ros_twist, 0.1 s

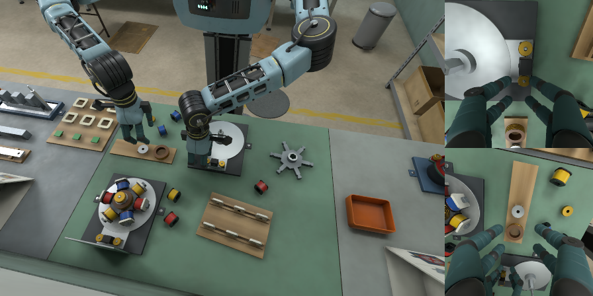R 501 -160 115, 0 0 -100, -98 -18 0, 48, tips 19 -32 131, 19 32 131, -19 32 131, -19 -32 131. L 514 21 44, 0 0 -100, 100 1 0, 26, tips 19 23 132, 19 -19 131, -19 -19 131, -19 18 131. Base. Camera 839 146 647, -52 -9 -85, -19 98 0

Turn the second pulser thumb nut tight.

right_twist: {linear: {x: 0.000, y: 0.000, z: 0.000}, angular: {x: 0.00, y: 0.00, z: 0.00}}
right_gripper: {position: 0.049}
right_thumb: {thumb_x: 0.000, thumb_y: 0.000, thumb_z: 0.000}
right_index: {index_x: 0.000, index_y: 0.000, index_z: 0.000}
right_middle: {middle_x: 0.000, middle_y: 0.000, middle_z: 0.000}
right_ring: {ring_x: 0.000, ring_y: 0.000, ring_z: 0.000}
left_twist: {linear: {x: 0.101, y: -0.104, z: 0.001}, angular: {x: 0.00, y: 0.00, z: 0.00}}
left_gripper: {position: 0.022}
left_thumb: {thumb_x: 0.000, thumb_y: 0.000, thumb_z: 0.000}
left_index: {index_x: 0.000, index_y: 0.000, index_z: 0.000}
left_middle: {middle_x: 0.000, middle_y: 0.000, middle_z: 0.000}
left_ring: {ring_x: 0.000, ring_y: 0.000, ring_z: 0.000}
cmd_vel: {linear: {x: 0.000, y: 0.000}, angular: {z: 0.00}}
